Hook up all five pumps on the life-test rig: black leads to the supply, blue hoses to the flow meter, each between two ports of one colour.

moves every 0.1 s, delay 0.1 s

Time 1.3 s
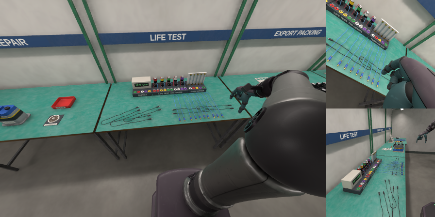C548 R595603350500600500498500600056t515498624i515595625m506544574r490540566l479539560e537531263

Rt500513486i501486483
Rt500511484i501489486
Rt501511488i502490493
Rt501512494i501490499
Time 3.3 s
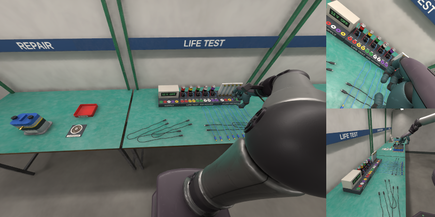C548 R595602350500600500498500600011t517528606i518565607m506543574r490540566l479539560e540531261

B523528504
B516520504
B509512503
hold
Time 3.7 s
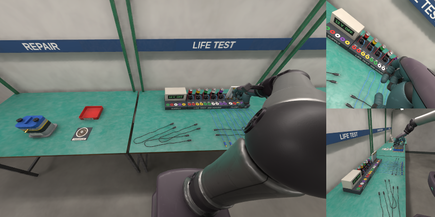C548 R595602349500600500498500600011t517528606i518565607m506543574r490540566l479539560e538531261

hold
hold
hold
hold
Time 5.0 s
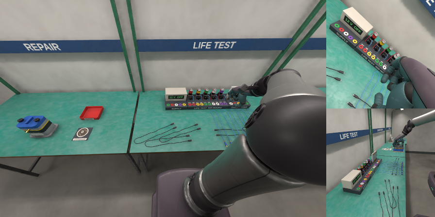C548 R592606352504600493486507599011t517528606i518565607m506543574r490540566l479539560e539531265

R472536516483465491500
R468541517481459490500
R465543517480453490500
R462546517480448491500
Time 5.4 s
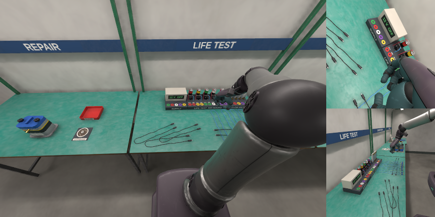C548 R583619357521595478448530580011t517528606i518565607m506543574r490540566l479539560e544533275

R460547518479444492500
R458548518478441492500e511524557
R456549519478438493500e507528559
R454549519478437495500e502533560
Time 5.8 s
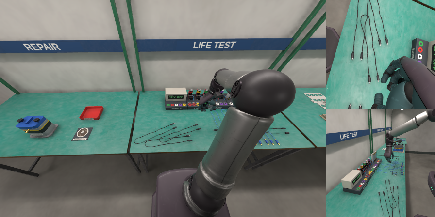C548 R570635363546586477416551521011t517528606i518565607m506543574r490540566l479539560e550539293

R452548519478437497500e495537560
R450548518478438498500e489541558
R448547517479440499500e483544555
R447546516479442499500e479547551
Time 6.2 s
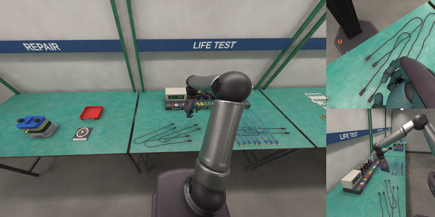C548 R554652371560580497432549445011t517528606i518565607m506543574r490540566l479539560e549551314

R447545514479445500500e476549546
R447543511480449500500e473550541
R449541508481454500500e472548535
R452538505482459500500e472546529
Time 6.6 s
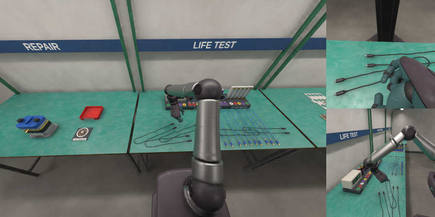C548 R535668377555582515484528406011t517528606i518565607m506543574r490540566l479539560e542567331

R456535502484464500500e473543523
R461531499486469500500e475539518
R466526498488474499500e478534513
R473521497490479499500e481529510
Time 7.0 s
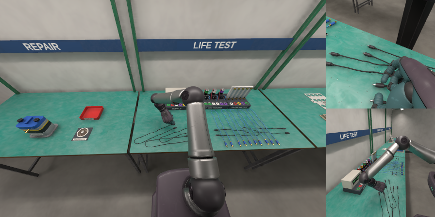C548 R520681379547586521526509404011t517528606i518565607m506543574r490540566l479539560e533583340

R479517497492484499500e484524507
R486512497495489500500e490516504
R493506498497494500500
hold
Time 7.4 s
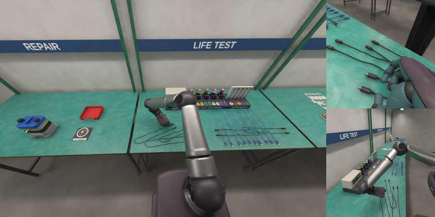C548 R512687378544587521543500410011t517528606i518565607m506543574r490540566l479539560e527591343

R500500499
hold
hold
R501499499
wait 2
R502498498
hold
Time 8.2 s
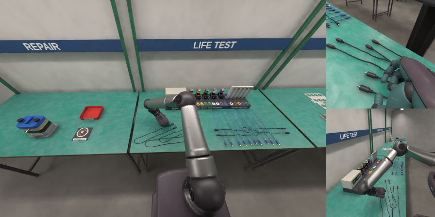C548 R512687378544587521544500410011t517528606i518565607m506543574r490540566l479539560e526592343

hold
R502499499
hold
hold
R512506505
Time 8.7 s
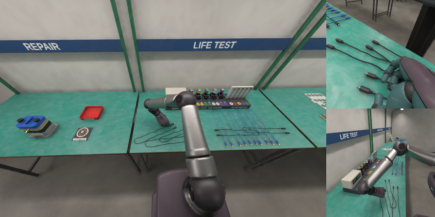C548 R512686378544587521544500410011t517528606i518565607m506543574r490540566l479539560e527591343

R522513510
R524524510
R516529507500500501500
R508528503
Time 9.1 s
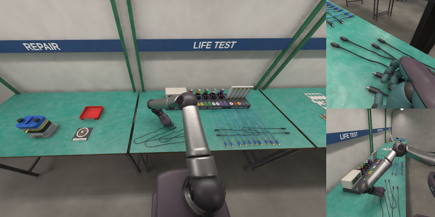C548 R518692381544587521544500410011t517528606i518565607m506543574r490540566l479539560e529594344

R503522500
R501513499
R501506499
Rt500504501i500496501
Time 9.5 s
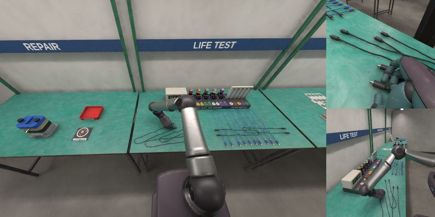C548 R519698382543588521544500410011t518528605i518565607m506543574r490540566l479539560e528599345

hold
hold
Rt499504500i500496500
Ri500495500
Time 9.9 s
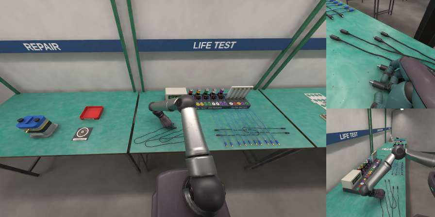C548 R519698382543588521544500410009t519530606i518565607m506543574r490540566l479539560e528599346

Rt499500500
Rt499498500
hold
Ri500496501
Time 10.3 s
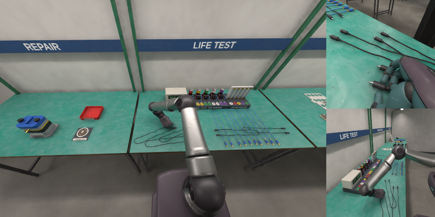C548 R519698382543588521544500410009t519530606i518563607m506543574r490540566l479539560e528599346

Rt499503500i500498500
Rt500508497i501493497m500500497r500501498l500500498
Rt500514495i502489495r500500497
Rt500513495i502488495m500500497l501500497
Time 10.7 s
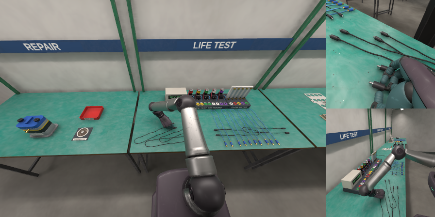C548 R519699382543588521544500410004t519533604i519560605m506543573r490540565l479539559e528599345

Rt500511497m500500497r500500497
Rm500500497r500500497l501501497
Rt500511496i502491497m500500497
Rt500511495i502490496m500500497r500500497l500500498
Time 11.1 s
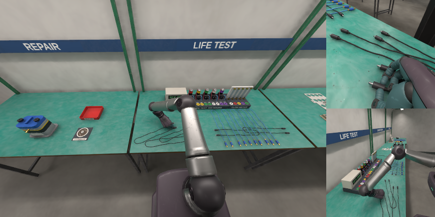C548 R519699382543588522544500410000t519536604i519558605m506543569r490540561l479540556e528599345

Rm500500497l500500498
R502500498
R502494498i501489495m500500497r500501498l500501498
R502483498
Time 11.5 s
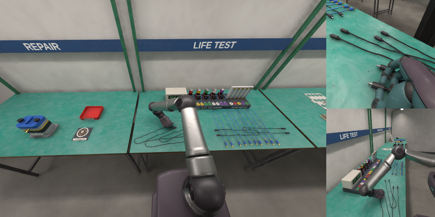C548 R519698382543588521544500410000t519536605i520558606m506543566r490540559l479540553e528599345

R502471498t500512494i500488494m500501498l500501498
R501460499t501509496i499491496r499501499
R501453499t501505498i500495498m500501499r499501499e508471492
R501458499m500501499l500501499e507476493
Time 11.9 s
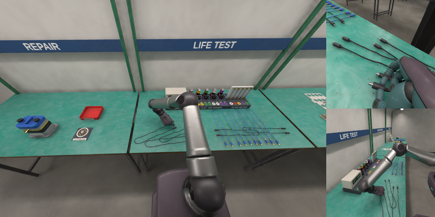C548 R519689381543588521544500410000t518536606i518558607m506544563r490541557l478541551e530593343

R501473499r500501499
Rr500502499
hold
hold
